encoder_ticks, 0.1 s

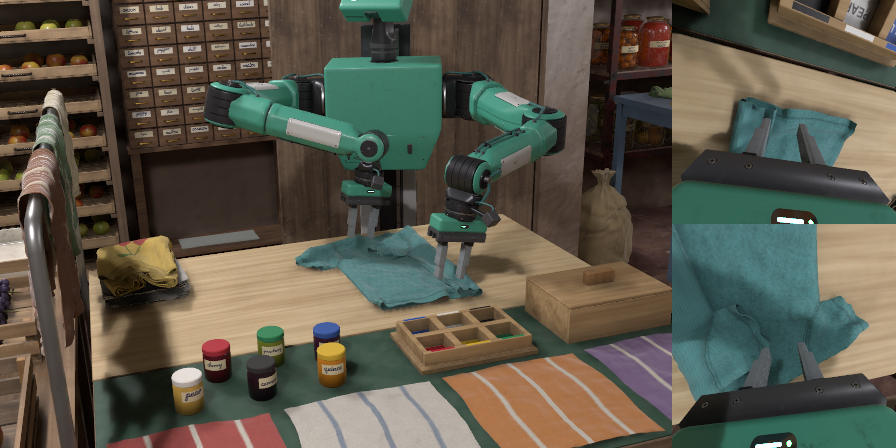R joints 99 19 -106 102 -89 84 -124, 543 -38 840, 7 -14 -99, 44 -88 16, 40. L joints 87 23 -90 57 93 -79 60, 782 162 836, 7 -16 -98, 43 -88 18, 40. Torso joints 519. Base. Camera 2308 105 1462, -94 -11 -32, -10 99 -4
3178,2262,846,3212,1032,2998,636,40,3038,2310,1027,2701,3111,1151,2729,40,519,0,0,2048

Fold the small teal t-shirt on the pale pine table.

3167,2275,880,3168,1068,2980,554,40,3063,2277,1004,2650,3097,1087,2742,40,519,0,0,2048
